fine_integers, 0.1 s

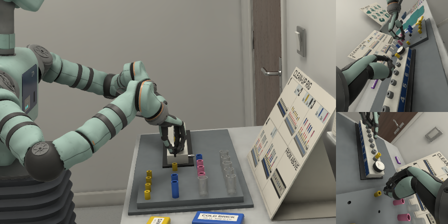R 532 -219 89, 5 4 -100, 77 64 7, 6, tips 13 29 104, 20 50 105, 5 47 105. L 498 7 91, 17 -20 -97, -62 74 -26, 0, tips 28 -65 80, 24 -92 102, 5 -34 53. Base. Camera 549 -1659 576, -2 97 -26, 100 0 -7
53176,-21893,8933,13200,28164,969,642,1297,2946,10443,2028,4996,10536,475,4700,10477,49788,680,9116,-10268,28476,-3732,0,2774,-6544,7962,2434,-9220,10173,454,-3357,5348,0,0,0

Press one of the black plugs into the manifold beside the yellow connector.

53445,-17234,10460,13195,28164,992,0,1397,3846,10143,1928,4396,10336,467,4435,10349,49817,737,9107,-10267,28478,-3742,0,2778,-6637,7930,2405,-9265,10236,454,-3413,5318,-1,-1,-1
